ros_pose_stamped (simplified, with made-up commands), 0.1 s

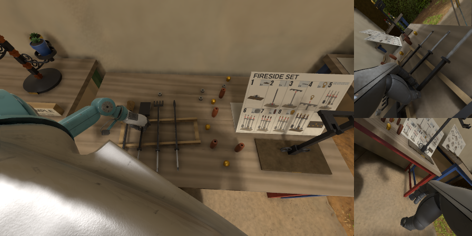R 100 -419 611, -1 0 -100, 100 -1 -1, 50, tips 15 14 125, 21 80 125, 4 79 125. L 327 355 662, 7 5 -100, -59 81 0, 3, tips 15 -36 124, 23 -53 126, 4 -54 125. Base. Head 33 59. Camera 146 37 1296, 44 28 -85, 54 -84 0
right_pose: {position: {x: 0.1001, y: -0.4188, z: 0.6112}, orientation: {x: -0.710, y: -0.704, z: 0.002, w: 0.002}}
right_gripper: {position: 0.0501}
right_thumb: {thumb_x: 0.0151, thumb_y: 0.0143, thumb_z: 0.1245}
right_index: {index_x: 0.0210, index_y: 0.0795, index_z: 0.1252}
right_middle: {middle_x: 0.0042, middle_y: 0.0791, middle_z: 0.1251}
left_pose: {position: {x: 0.3267, y: 0.3548, z: 0.6619}, orientation: {x: -0.309, y: 0.950, z: 0.014, w: 0.042}}
left_gripper: {position: 0.0026}
left_thumb: {thumb_x: 0.0154, thumb_y: -0.0359, thumb_z: 0.1243}
left_index: {index_x: 0.0228, index_y: -0.0527, index_z: 0.1257}
left_middle: {middle_x: 0.0036, middle_y: -0.0541, middle_z: 0.1252}
base: {forward: 0.0000, left: 0.0000, turn_left: 0.000}
head: {pan: 0.572, tilt: 1.024}

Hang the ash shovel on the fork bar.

right_gripper: {position: 0.0503}
right_thumb: {thumb_x: 0.0152, thumb_y: 0.0141, thumb_z: 0.1245}
right_index: {index_x: 0.0210, index_y: 0.0799, index_z: 0.1256}
right_middle: {middle_x: 0.0042, middle_y: 0.0795, middle_z: 0.1252}
left_pose: {position: {x: 0.3314, y: 0.3588, z: 0.6801}, orientation: {x: -0.309, y: 0.950, z: -0.011, w: -0.034}}
left_gripper: {position: 0.0000}
left_thumb: {thumb_x: 0.0173, thumb_y: -0.0571, thumb_z: 0.1159}
left_index: {index_x: 0.0201, index_y: -0.0386, index_z: 0.1196}
left_middle: {middle_x: 0.0043, middle_y: -0.0477, middle_z: 0.1221}
